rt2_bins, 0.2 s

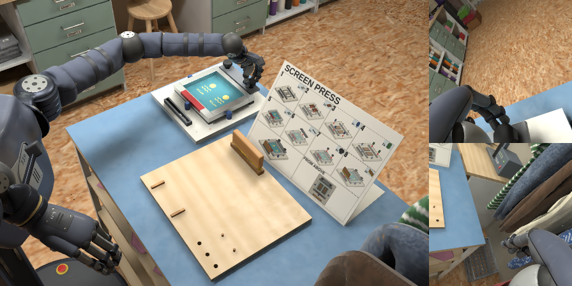R 362 -201 1199, 0 0 -100, 100 0 0, 96, tips 15 -12 123, 21 106 124, 4 106 125, -13 107 122, -28 104 102. L 602 661 948, 0 0 -100, -52 -86 0, 30, tips 16 -23 125, 24 -68 126, 6 -68 126, -10 -41 66, -22 -39 60. Base. Camera 659 -585 1933, -10 68 -72, 99 15 0

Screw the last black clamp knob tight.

0 128 128 128 128 128 128 0 128 128 128 128 128 128 128 128 128 128 128 128 128 128 128 127 128 129 128 128 60 219 130 117 125 128 132 127 128 133 126 128 128 126 129 127 126 128 128 128
